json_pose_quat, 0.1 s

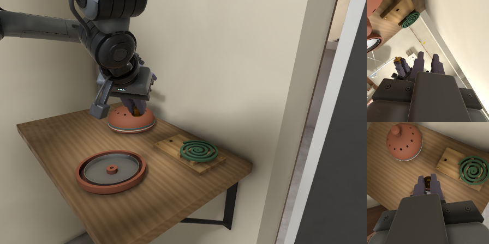R 533 52 144, 50 43 -75, 62 -79 -4, 15. L 652 170 168, 15 -96 -24, 70 -7 71, 20. Base. Camera 243 -406 335, 64 66 -39, 73 -68 3
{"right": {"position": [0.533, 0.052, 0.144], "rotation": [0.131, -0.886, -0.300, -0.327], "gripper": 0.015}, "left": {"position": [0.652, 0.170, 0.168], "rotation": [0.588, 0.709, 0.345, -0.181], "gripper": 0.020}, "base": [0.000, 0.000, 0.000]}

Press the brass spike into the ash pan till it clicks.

{"right": {"position": [0.503, 0.047, 0.116], "rotation": [0.101, -0.906, -0.310, -0.270], "gripper": 0.000}, "left": {"position": [0.641, 0.193, 0.193], "rotation": [0.554, 0.754, 0.331, -0.125]}}
